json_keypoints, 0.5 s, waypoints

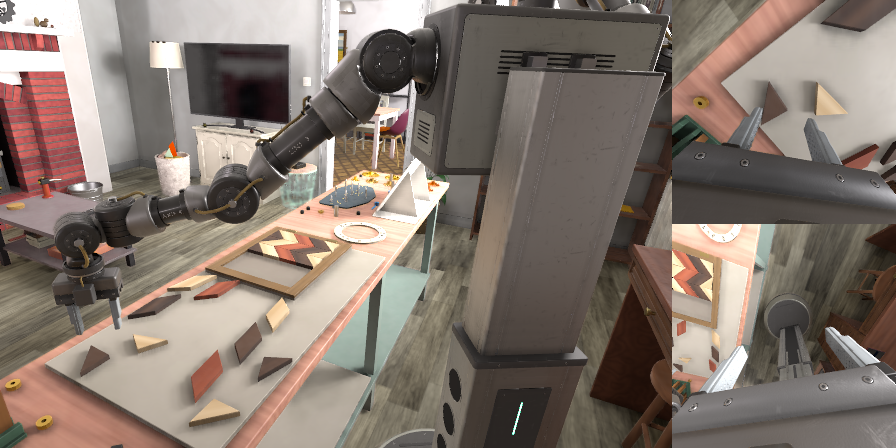R 315 -25 550, 0 0 -100, 0 -100 0, 110. L 28 833 94, 0 -1 -100, 21 -98 1, 60. Base. Camera -699 415 621, 92 -9 -38, -9 -100 4
{"right": {"points": [315.1, -25.4, 670.4, 315.1, 39.6, 550.4, 315.1, -90.4, 550.3]}, "left": {"points": [27.3, 834.2, 213.5, 36.2, 794.3, 93.8, 19.1, 872.2, 93.2]}, "base": [0.0, 0.0, 0.000]}

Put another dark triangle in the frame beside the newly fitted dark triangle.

{"right": {"points": [315.3, -25.7, 670.3, 315.3, 39.3, 550.3, 315.3, -90.7, 550.2]}, "left": {"points": [12.2, 842.1, 215.3, 20.8, 803.1, 95.3, 3.7, 881.1, 95.4]}, "base": [0.1, 0.0, 0.000]}
